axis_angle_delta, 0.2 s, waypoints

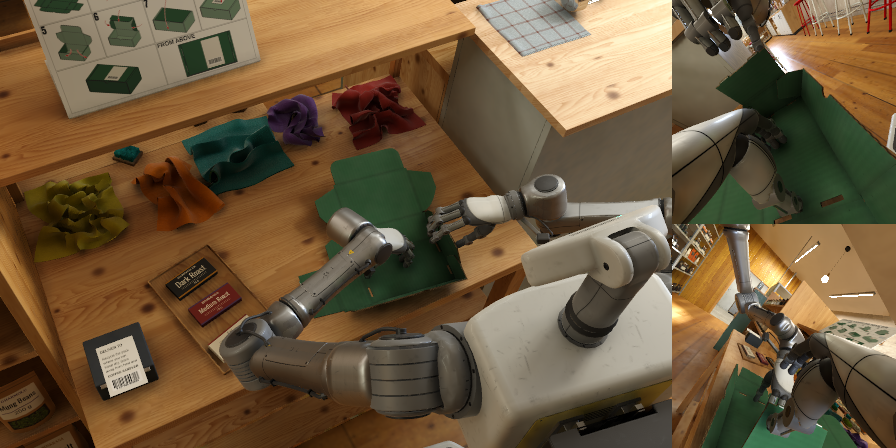R 487 -59 156, 8 57 -82, 11 81 57, 69, tips 12 8 134, 25 94 135, 6 94 135, -11 94 131. L 533 51 18, 1 -1 -100, -17 98 -1, 79, tips 11 -3 134, 25 -99 135, 7 -98 135, -11 -99 131. Base. Camera -277 500 1433, 55 -21 -81, -29 -95 5

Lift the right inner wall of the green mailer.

right position: 0.1 0.0 0.0; rotation: 0.99 0.00 -0.12 0.3; gripper: 6.8; thumb: 0.0 0.2 0.0; index: 0.0 0.0 0.0; middle: 0.0 0.0 0.0; ring: 0.0 0.0 0.0
left position: -0.1 0.2 -0.7; rotation: 0.70 0.61 0.36 0.5; gripper: 7.8; thumb: 0.0 -0.2 -0.1; index: 0.0 0.1 0.0; middle: -0.1 -0.4 0.1; ring: 0.0 0.0 0.0
base: 0.0 0.0 0.0
